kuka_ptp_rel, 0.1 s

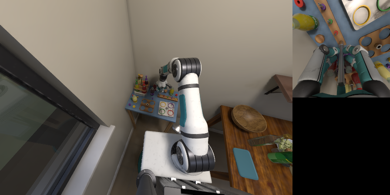R joints -10 54 83 0 42 -80, 666 110 130, 0 0 -100, 0 100 0, 25, tips 0 -21 147, 20 -6 147, 12 17 147, -12 17 146, -20 -6 147. Torso joints 862. Base. Camera 14 195 945, 55 6 -83, 10 -99 0

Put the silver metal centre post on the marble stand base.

PTP_REL {A1 0.02, A2 0.17, A3 -0.10, A4 0.00, A5 -0.07, A6 -0.02}
GRIP(20.2)
SET_thumb({thumb_x 0.0, thumb_y 4.0, thumb_z -0.2})
SET_index({index_x -3.8, index_y 1.1, index_z -0.1})
SET_middle({middle_x -2.1, middle_y -3.3, middle_z -0.1})
SET_ring({ring_x 2.0, ring_y -3.4, ring_z -0.6})
SET_little({little_x 3.9, little_y 1.1, little_z -0.3})
